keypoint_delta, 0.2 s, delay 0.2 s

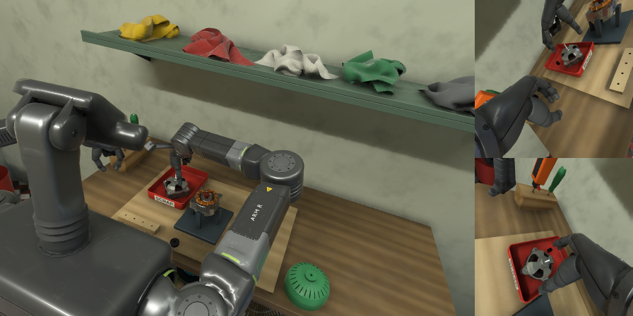R -145 592 754, 1 100 0, -34 1 94, 93, tips 15 -7 125, 24 101 126, 6 101 125, -10 40 66, -22 39 59. L -371 587 744, 0 100 0, -83 0 -55, 22, tips 15 -28 124, 24 -65 125, 6 -65 125, -10 -40 66, -22 -39 60. Base. Camera 711, 6 56 83, 99 -11 0

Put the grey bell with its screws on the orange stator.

R494515507503500506494500493t500500500i500500500m500500500r500499499l501499500 L500500500496499496504499501t500501500i500500500m500499500r500500500l500500500 B500500500
